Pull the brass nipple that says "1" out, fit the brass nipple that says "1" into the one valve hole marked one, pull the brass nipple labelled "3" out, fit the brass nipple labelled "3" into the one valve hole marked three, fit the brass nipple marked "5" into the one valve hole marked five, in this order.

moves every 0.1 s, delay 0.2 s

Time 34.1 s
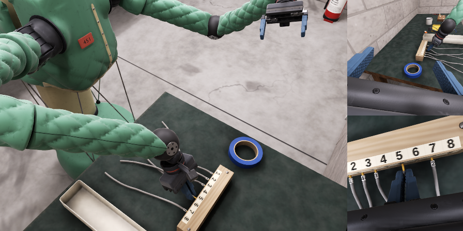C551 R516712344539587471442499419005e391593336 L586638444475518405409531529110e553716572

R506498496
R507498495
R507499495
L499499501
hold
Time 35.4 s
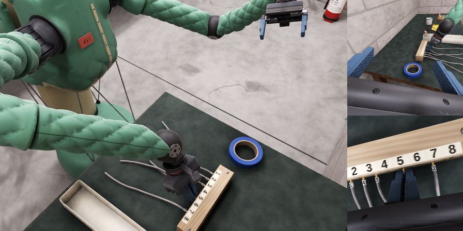C551 R518712343539588472442499419005e393593336 L586638444475518405409531529110e553716572

hold
hold
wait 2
R498498501
hold
hold
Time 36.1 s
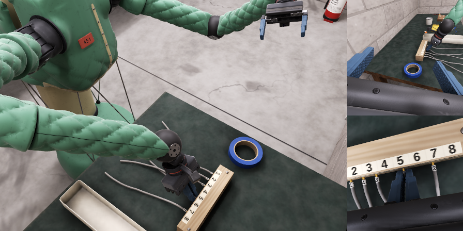C551 R518712343539587471442500419005e392593336 L586638444475518405409531529110e553716572

R498498502500500500512
hold
hold
hold
R499496501
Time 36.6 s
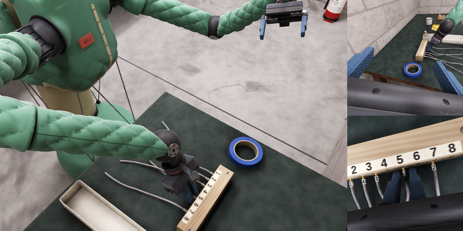C551 R517712343540587471442500419017e392593335 L585638444475518405409531529110e553716572

R499491501
R497484503
R495477505
R491471508500500500512
R487466513
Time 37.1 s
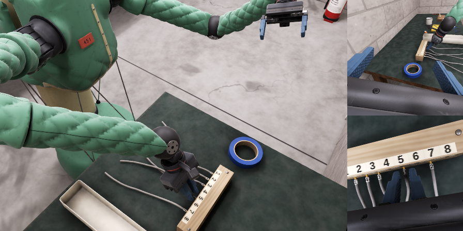C551 R516708343540587471442500419017e390592336 L586638444475518405409531529110e553716572

R484465516500500500521
R485466516
R486468515499500499506
R487473513
R489478510500500500506
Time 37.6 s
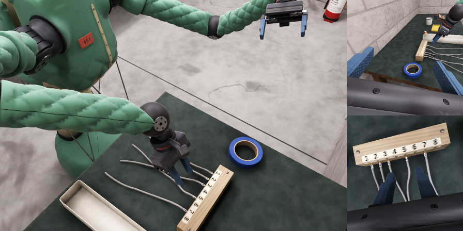C551 R509690350540587471442500419044e378586339 L585638444475518405409531529110e553716572

R491482509
R494486507
R496489505
R497494503
R498496502
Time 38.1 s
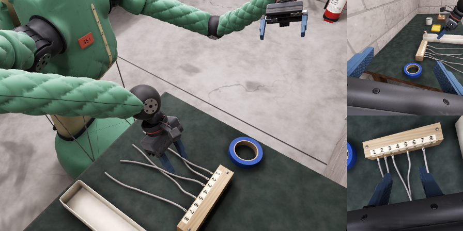C551 R505681355541587471442500419050e370582341 L586638444475518405409531529110e553716572

hold
hold
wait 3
R501499502
hold
hold
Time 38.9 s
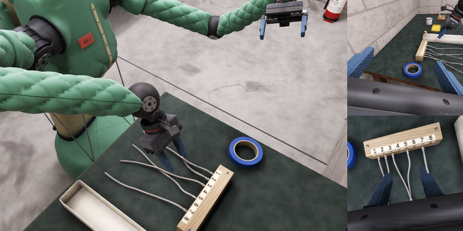C551 R504680355541587471442500419050e369582342 L586638444475518405409531529110e553716572

hold
hold
hold
hold
hold
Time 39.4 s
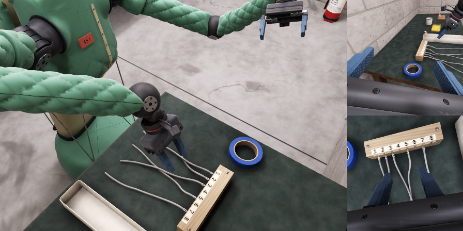C551 R505680355541587471442500419050e369582342 L586638444475518405409531529110e553716572

hold
hold
hold
hold
hold
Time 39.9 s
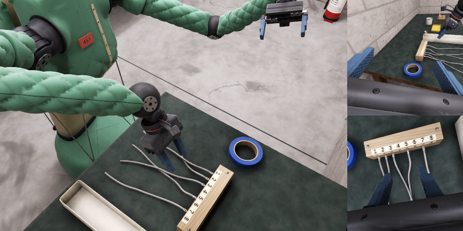C551 R505680355541587471442500419050e369582342 L586638444475518405409531529110e553716572

done
